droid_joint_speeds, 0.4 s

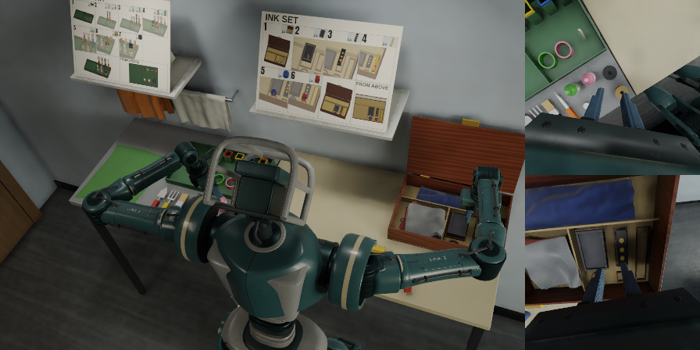R joints 73 62 -79 72 84 -83 2, 506 -461 96, 0 1 -100, 14 -99 -1, 29. L joints 90 98 -91 132 96 -76 -12, 316 347 181, 14 -21 -97, -70 -71 5, 31. Torso joints 429. Base. Camera -568 -419 1512, 56 36 -75, 39 -91 -15

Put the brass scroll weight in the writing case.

[0.10, 0.12, -0.14, 0.61, 0.01, -0.02, -0.01, 0.73, 0.01, 0.00, 0.01, 0.00, 0.01, -0.02, 0.00, 0.72, -0.005, 0.000, 0.000, 0.000]
